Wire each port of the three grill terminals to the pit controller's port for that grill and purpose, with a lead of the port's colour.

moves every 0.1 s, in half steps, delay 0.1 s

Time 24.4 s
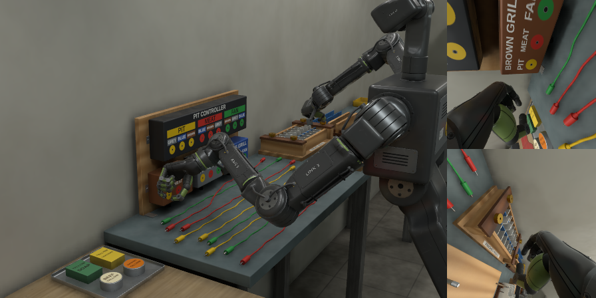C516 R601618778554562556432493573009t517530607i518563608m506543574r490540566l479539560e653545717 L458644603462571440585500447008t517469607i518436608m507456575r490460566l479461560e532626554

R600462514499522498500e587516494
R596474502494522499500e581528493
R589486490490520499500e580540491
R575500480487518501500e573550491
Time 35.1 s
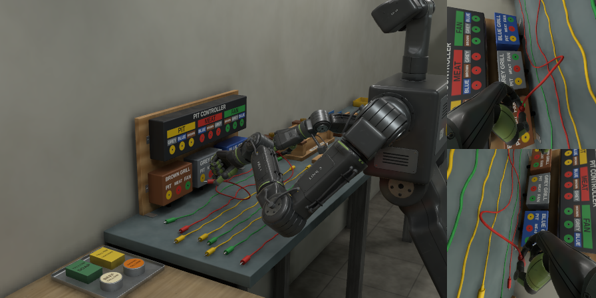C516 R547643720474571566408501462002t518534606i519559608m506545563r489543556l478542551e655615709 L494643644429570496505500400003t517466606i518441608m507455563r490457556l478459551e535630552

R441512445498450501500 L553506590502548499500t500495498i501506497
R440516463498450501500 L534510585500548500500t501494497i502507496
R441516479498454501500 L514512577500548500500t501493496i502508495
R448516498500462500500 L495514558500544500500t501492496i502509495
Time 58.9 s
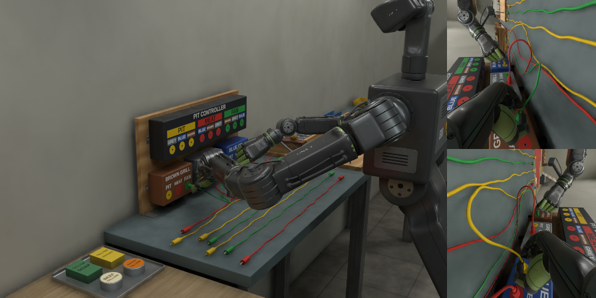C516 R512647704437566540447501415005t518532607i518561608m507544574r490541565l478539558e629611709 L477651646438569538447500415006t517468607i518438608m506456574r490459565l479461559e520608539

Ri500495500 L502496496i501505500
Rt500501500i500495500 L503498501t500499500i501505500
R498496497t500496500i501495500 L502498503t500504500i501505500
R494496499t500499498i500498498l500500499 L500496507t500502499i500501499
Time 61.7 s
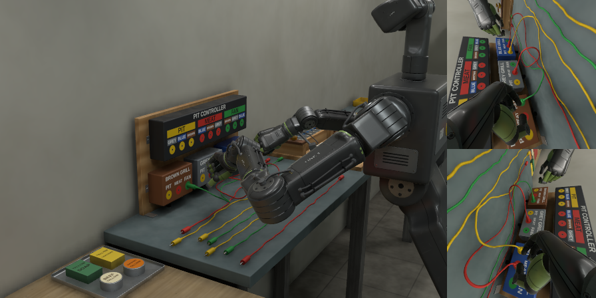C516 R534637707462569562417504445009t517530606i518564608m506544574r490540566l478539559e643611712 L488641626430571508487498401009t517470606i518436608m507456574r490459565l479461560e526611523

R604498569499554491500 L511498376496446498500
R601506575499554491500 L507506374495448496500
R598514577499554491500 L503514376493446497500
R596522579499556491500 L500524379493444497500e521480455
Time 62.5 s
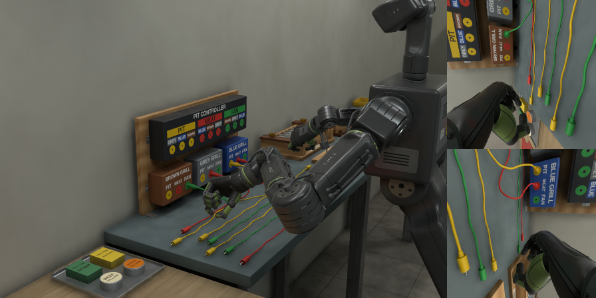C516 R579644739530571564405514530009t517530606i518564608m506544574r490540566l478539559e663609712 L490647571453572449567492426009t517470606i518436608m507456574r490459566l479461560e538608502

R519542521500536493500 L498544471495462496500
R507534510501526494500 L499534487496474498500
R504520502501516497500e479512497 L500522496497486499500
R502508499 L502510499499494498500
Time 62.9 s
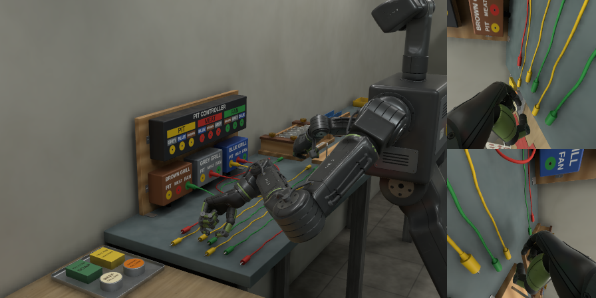C516 R583653743548570553416517552009t517530606i518564608m506544574r490540566l478539559e657614710 L490656565469571437583488446009t517470606i518436608m507456574r490459566l479461560e538614507

L503500498500498500500
hold
hold
R499512498 L496510491504500507500
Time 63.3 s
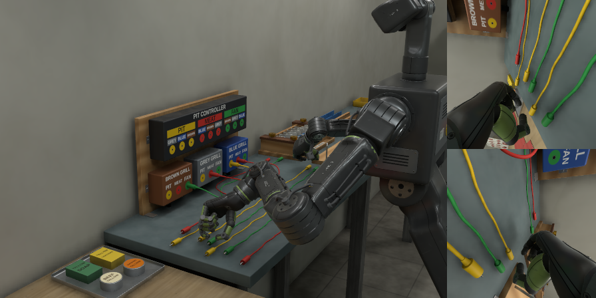C516 R584654743549570553417517553009t517530606i518564608m506544574r490540566l478539559e657614710 L490657565470571436584488447009t517470606i518436608m507456574r490459566l479461560e538614507

R496526498 L492522484510500515500
R498530497 L495530484510498515500
R501526497 L499532491507498510500
R501518497 L501528497
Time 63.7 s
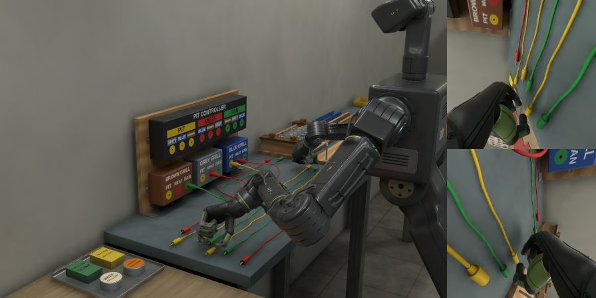C516 R583659743549570553417518553009t517530606i518564608m506544574r490540566l478539559e656616709 L489662562464571440585499448009t517470606i518436608m507456574r490459566l479461560e541615504

R500510500 L500520500
R498504504 L502510499
R495502503 Lt502500500
R493500504
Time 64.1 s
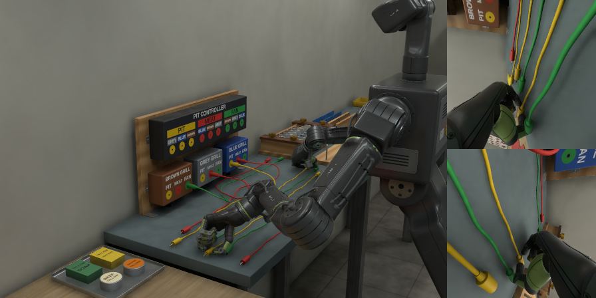C516 R582662743549570553417518553008t517530606i518563608m506544574r490540566l478539559e655617708 L488665562463571440585500448008t515469606i518436608m507456574r490459566l479461560e542616504

R493500504501500502500
R492500503504500507500 Lt503501500
R492500503509500513500t501500500 Lt504501500
R496504500510500520500
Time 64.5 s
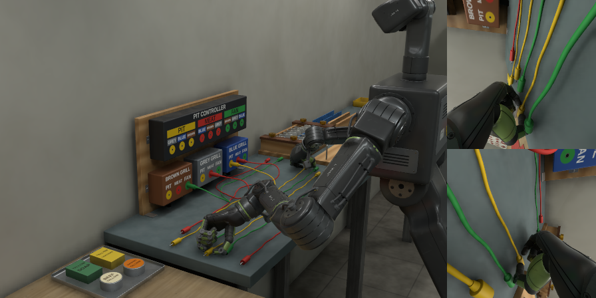C516 R580662744546570554417513554008t517530606i518563607m506544574r490540566l478539559e655618708 L488666562463571440585500448008t516469606i518436607m507456574r490459566l479461560e542616504

R498506501511500521500i499501501
R500504500509498513500 L504504500t504501501i500500501
hold
Lt505501501
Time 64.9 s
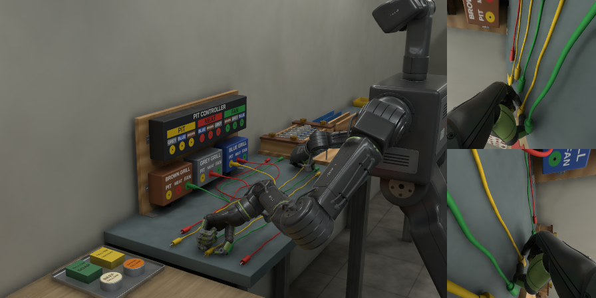C516 R580662745537571560416499554008t517530606i518563608m506544574r490540566l478539559e658619707 L488665562463571440585500448009t516470606i518436608m507456574r490459566l479461560e542616504

Ri500502501 L503504501
hold
hold
Rt501500501
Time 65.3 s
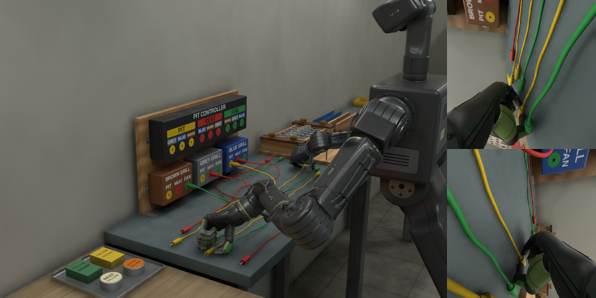C516 R579662745537571560416499553008t517530606i518563608m506544574r490540566l478539559e658619707 L488665562463571440585500448009t517470607i518437608m507456574r490459566l479461560e542616504

Ri499502501 L503504501499500498500
L503498501491500487500t505500500
L501496502487500480500i500500499
L499496503i500500499
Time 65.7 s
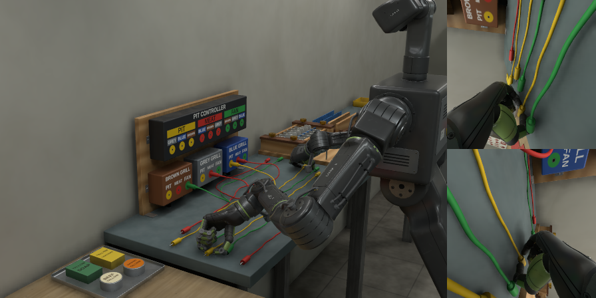C516 R579662745537571560415499553008t517530606i518564608m506544574r490540566l478539559e658619707 L489665562466571438585495448009t519470606i518436608m507456574r490459566l479461560e541616505

L498498504t501500500
L495500503502500506500t500500501e497498502
L495500503505500511500t499500500
L497504502509500513500
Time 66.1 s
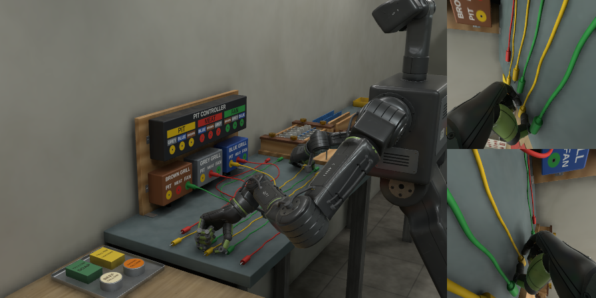C516 R579662745537571560415499553009t517530606i518564608m506544574r490540566l478539559e658619707 L488665562468571437585491448009t520470607i518436607m507456574r490459566l479461560e540616506

L498506501509500513500t499499500
L500504500505500508500
L500504500t500500501
Rt502500500i500501500
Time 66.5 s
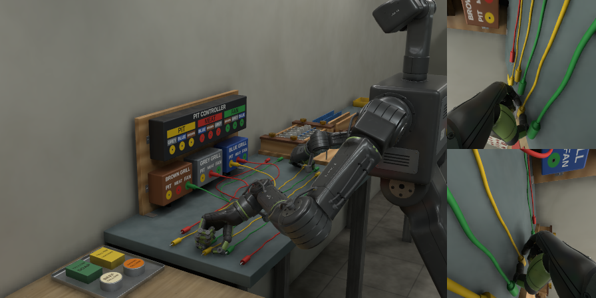C516 R579662745537571560415499553008t517530606i518564608m506544574r490540566l478539559e658619707 L487665563463571440585500448009t517470606i518436607m507456574r490459566l479461560e541616505

hold
R503504501499496498500t501505500i500495500 Lt501495501i501504501
R501502502499484498500 L499502498
R503502501499476498500 L499500498
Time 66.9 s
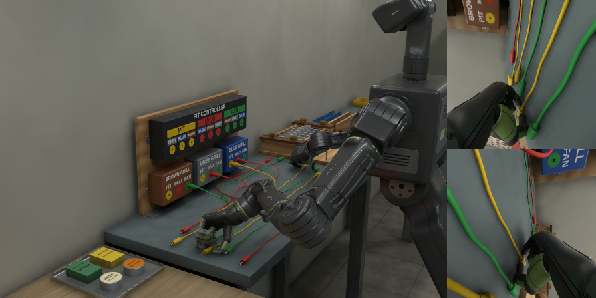C516 R579662745536571561414500551006t517532606i518563608m506544574r490540566l478539559e660617707 L487665563463571440585500447006t517468606i518438608m507456574r490459566l479461560e541616505

R504502500500484500500t500502500i501495500 L501502497i500505500
R503504498500494500500t500498500i501497499 Lt501502499i500501499
R503504498t500502498i501494497m500500498r500500498l501501499 Lt501498498i501504498m500500498r500500499l500500498
Rt501506496i502492495m500500497r500500497l501501497 Lt501495496i501507496m500500497r500500497l501500497
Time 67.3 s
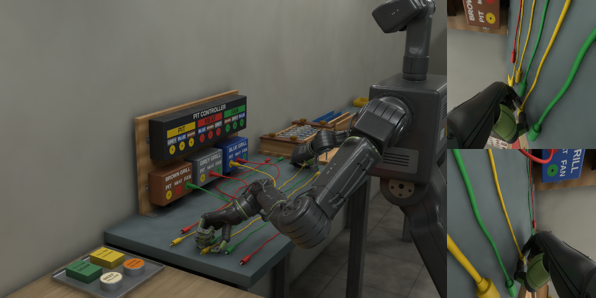C516 R579662746529571564409499542003t518534606i518560608m506544574r490540566l478539559e663616708 L487665563463571440585500448004t517466606i518440608m507456574r490459566l479461560e541616505

Rt501507496i501492496m500500497 Lt501493496i501508496m500500497
Rt501508496i502491496m500500497r500500497 Lt501492497i502509496m500500497r500500497l501499497
R503500498m500500497r500500497l500500498 L503498498i502509496m500500497r500500497
R503492498i502490496m500500497l500500498 L503490498m500500497l500500498
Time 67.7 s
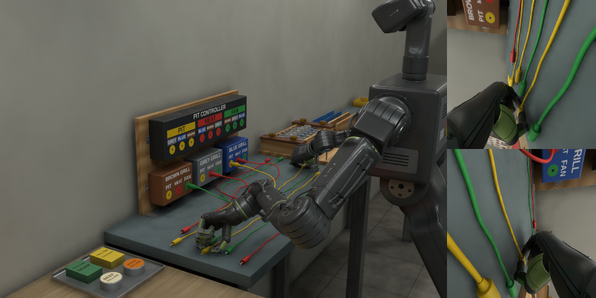C516 R579662746529571564409499542002t518534605i519559607m506544570r491540562l479540556e663616708 L486665563463571440585500448002t518466605i519441607m507456570r490459562l479460556e541616505

R503478498t501509496m500500497r499500497l500500498 L502480499t501491496i501510495m500500497r500500497l500500498
R502450499t501507497i501492496m500500497l500501498 L501464502501504502500t500493497i500508496m500500497l500500498
R495424492500494500500t500504498i500495497m500500497r500501497l500501498 L503454505500512500500t500496499i500505498m500500497r500499497l500499498
R486400478500482500500t500504499i500496498m500500497l500501498 L505448511498526501500m500500497l500499498
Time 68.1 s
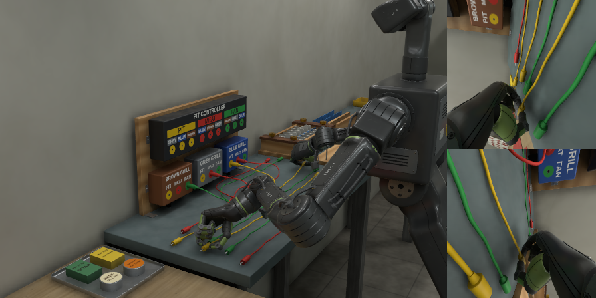C516 R579655745529571564409500542002t518534606i519559608m506544566r490540559l479540553e663612710 L487660564461571441584500445002t518466606i518441608m507456567r491460559l479460554e540613503

R475388461500470500500r500501498l500501498e504452524 L503448519500536500500m500500497r499499498
R461398440500462500500t501505498i501495497m500501498r500501499 L502452529500540500500m500499498r499499498l500499499
R445418422500460500500i501494497 L501460538500540500500t500496498l500499499
R433442410500460500500t501507497i501493496r499501499 L500468545500540500500m500499499r500499499
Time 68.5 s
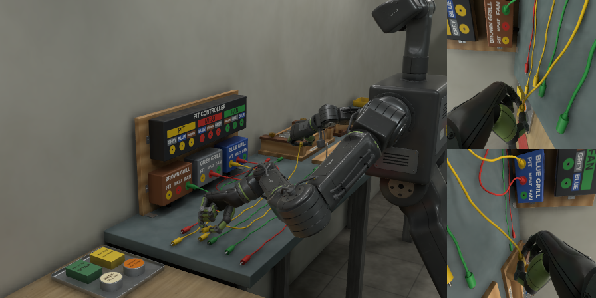C516 R571633735513571570402500519002t518534606i518559608m506544564r490542557l478542551e661605714 L486650570447571453566500425003t518466606i518441608m507455563r490458557l478459552e539604498

R425462403500462500500t500505498i501495497r499501499 L498474552500540500500i501506497r500499499
R423480400500464500500t500504498i501496498 L496480557500540500500t500494497i501507496
R422492398500466500500 L496484560501540502500
R423502400498468501500r500501500e420526480 L495488563501540502500t501492496i502508495
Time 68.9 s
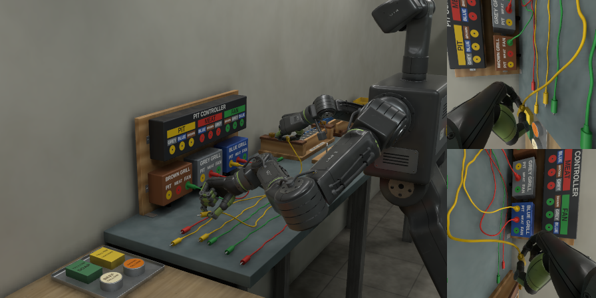C516 R553626714493570571400500490003t518534606i518559608m506545563r490542556l478542551e645611712 L485645582436571471541500409003t517466606i518441608m507455563r490457556l478458551e537602499

R422508401498468501500e421522477 L493490566500542500500t501491496i502509495
R421514403500468500500e422522472 L490494566500542500500i502510494
R419520405499468503500e425522465 L487498565500540500500
R417524408499468503500i501495497 L483502566500540500500t501490496i502511494
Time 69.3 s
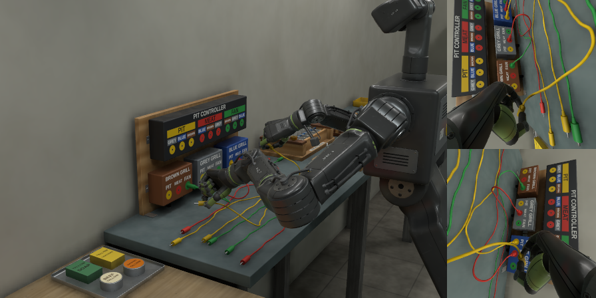C516 R537628695479571568405501470003t518534606i519559608m506545563r490543556l478542551e632615708 L483644596430571489515500401003t517466606i519441608m507455563r490457556l478458551e534603503

R416528411498468501500t501506498i501494497 L480504565502542499500
R414530415498466501500t501507497i501493496 L478506562502542499500
R414532422499464503500t501508497i501492496 L473508558501540502500
R416534436499462503500t501509496i502491495 L470508550501538502500
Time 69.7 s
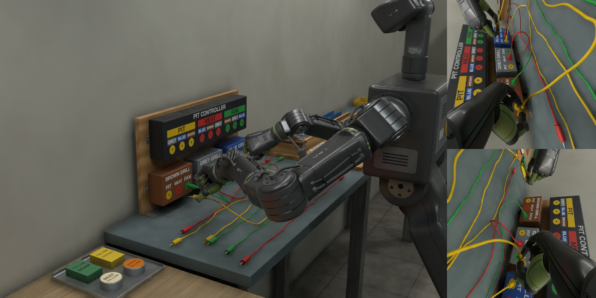C516 R514636672461571559417501444003t518534606i518559608m506545563r490543556l478542551e613619697 L477646613431571514480500402003t517466606i519441608m507455563r490457556l478458551e526601512

R416534447498462501500i502490495 L470508546500536500500
R421532466498462501500 L467508538500532500500
R429530486498462501500t501510495 L467508531500528500500t501493497i501508495
R448522505498470501500 L476506522500522500500t500494498i500507496e487508539
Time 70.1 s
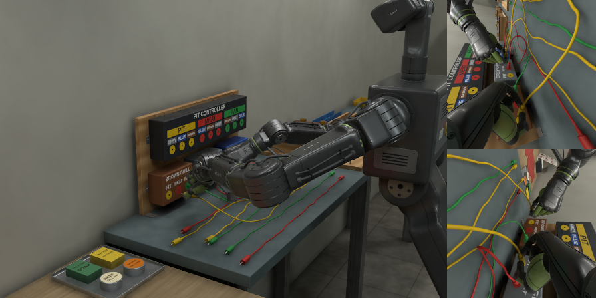C516 R495643661446571546436501423002t518534606i519559608m506545563r490543556l478542551e602614691 L469648622437571531456500410003t517466606i519441608m507455563r490457556l478458551e521599522

R468510516499480503500 L486502516501516502500t500496499i500505497e492508529
R487504513499490503500 L495500508501510502500t500496498
R499498506t501507497i501492496m500500499
Rt501504498i501495497r500500499
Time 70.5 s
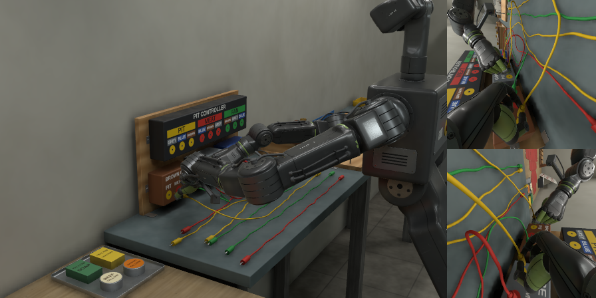C516 R488646662440570538447501415002t518534606i518559608m506545563r490543556l478542551e599611692 L466649626440571538447501415003t517466607i518441608m507455563r490457556l478458551e520599525

hold
hold
Rt500505498
R504498502
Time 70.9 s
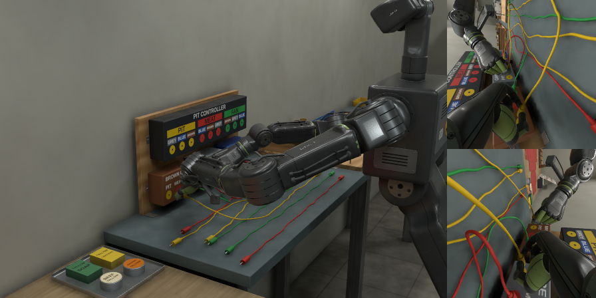C516 R488646662440570538447500415003t519534606i519559608m506545562r490543556l478542551e599611692 L466649625440571538447501415003t517466606i518441608m507455563r490457556l478458551e520600525

hold
R506498501
L503496501
hold
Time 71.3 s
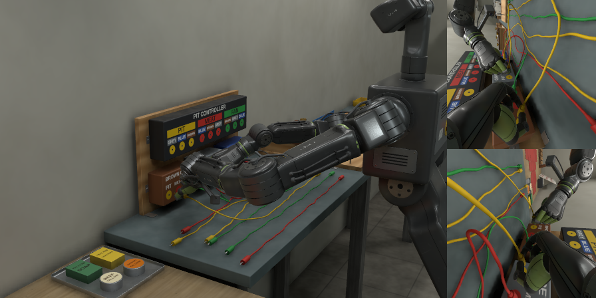C516 R488646663440570538447500415003t518534606i519559608m506545562r490543556l478542551e599611692 L466650626440571538447501415003t517466606i518441608m507455563r490457556l478458551e520600525

hold
R500500507 L497500502
R494504513 L489504502500502500500
R492504517 L488506503
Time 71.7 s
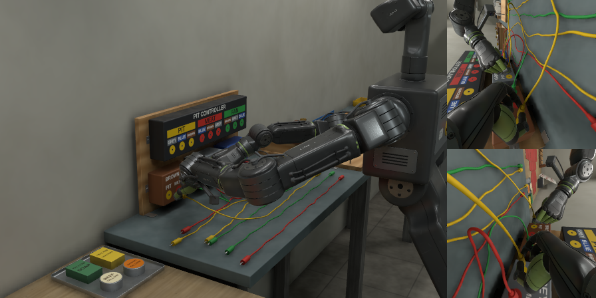C516 R487647664440571538447500415003t518534606i519559608m506545562r490543556l478542551e599610692 L465650626441571538447501416003t517466606i518441608m507455563r490457556l478458551e520601527

R494504516 L488506503498502501500
R495500510 L492502503
R496498505 L495498503
R498496504 L498496504
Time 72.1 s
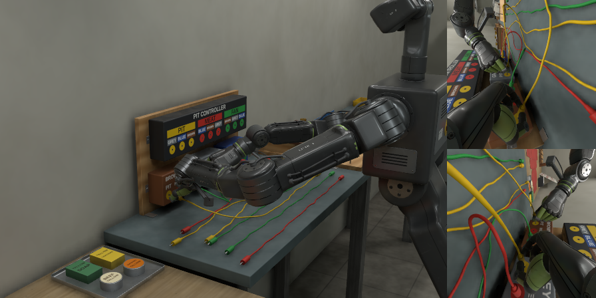C516 R485648666440571538447500415003t518534606i519559608m506545562r490543556l478542551e598610691 L462651626441571538446500416003t517466606i518441608m507455563r490457556l478458551e520602529

R498496504 L498496504
R498496504 L498494504
R498496504 L498492504
hold
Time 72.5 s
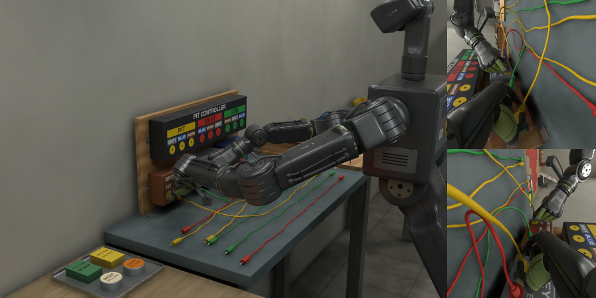C516 R484648667440571538447500415003t518534606i519559608m506545562r490543556l478542551e597609691 L461651627441571539446500416003t518466606i518442608m507455563r490457556l478458551e519602530

Ri501494497m500500501 L499496503t500495498i502507496
Rt500506498 Lt500494498
Rt500507497i501492496 Lt500492497i502508495
Rt500508497 Lt500493498i501507496
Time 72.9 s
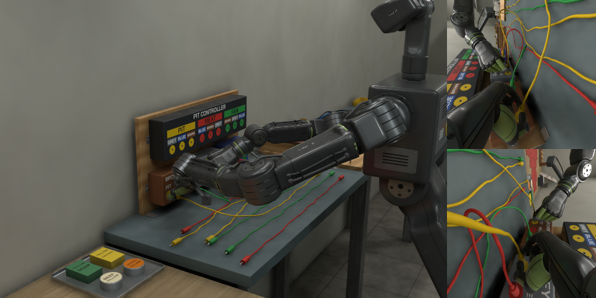C516 R484647667440571538447500415003t518534606i519559608m506545563r490543556l478542551e597609691 L461651627441571538446500416003t518466606i519442608m507455563r490457556l478458551e519602531

Rt501512495i502489494r500500501 Lt500491496i501510494m500500501
R500498504t502519489i504482489m500500501l501500501 L501498502t501484492i502515490m500501501r500500501l500500501
R499498506t502524485i505478485 L499498503t502477486i504522484
R495498508i505478484m500500499 L496498505t503476485
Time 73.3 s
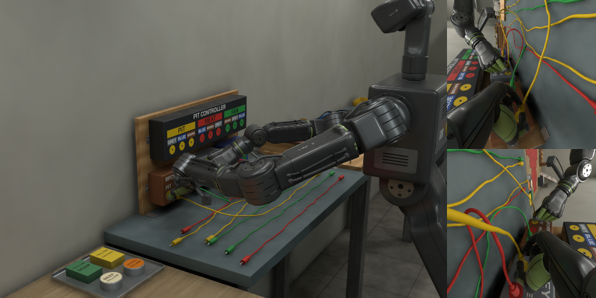C516 R484647667440571537447500415002t519534606i518559608m506545564r490543557l478542551e597609691 L461651627441571538446500416003t518466606i519442608m507455563r490457556l478458551e519602531

R494498509m500500499r500500499l500500499 L494496506r500499499l500500499
R493498512 L490496507m500499499
R493498512t502524484 L490498507i505522483
R491498513 L490496507
